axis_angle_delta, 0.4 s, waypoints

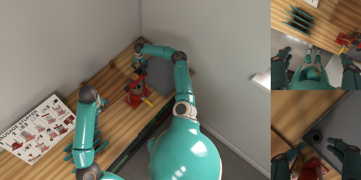R 474 -583 877, 0 0 -100, -86 -51 0, 59, tips 0 -39 145, 12 38 146, -12 38 146. L 439 -30 1227, 0 0 -100, 0 -100 0, 126, tips 0 75 145, 12 -74 147, -12 -74 147. Base. Camera 116 169 2076, 23 -41 -88, -92 -39 -6

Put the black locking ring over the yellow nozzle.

right position: 0.1 -0.1 -5.4; rotation: -0.63 -0.21 0.75 0.6; gripper: 6.0; thumb: 0.0 0.0 0.0; index: 0.0 0.0 0.0; middle: 0.0 0.0 0.0
left position: 0.0 0.0 0.0
base: 0.0 0.0 0.0
